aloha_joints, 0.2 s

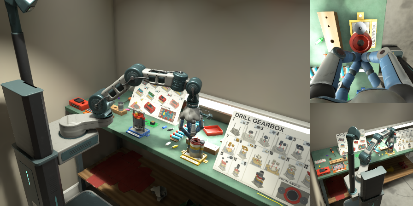R joints 34 36 42 60 -1 78 159, 374 -549 124, 1 0 -100, -68 74 0, 7, tips 0 -14 154, 13 0 154, 0 12 154, -13 0 154. Torso joints 576. Base. Camera -603 -1081 791, 72 56 -41, 62 -78 1
[0.588, 0.620, 0.734, 1.043, -0.019, 1.362, 2.782, 0.04, 0.000, -0.014, 0.154, 0.013, 0.000, 0.154, 0.000, 0.012, 0.154, -0.013, 0.000, 0.154, 0.576, 0.000, 0.000, 0.000]

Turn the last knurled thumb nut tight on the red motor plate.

[0.590, 0.617, 0.733, 1.037, -0.017, 1.369, 2.797, 0.10, 0.000, -0.022, 0.157, 0.021, 0.000, 0.157, 0.000, 0.020, 0.157, -0.020, 0.000, 0.157, 0.576, 0.000, 0.000, 0.000]
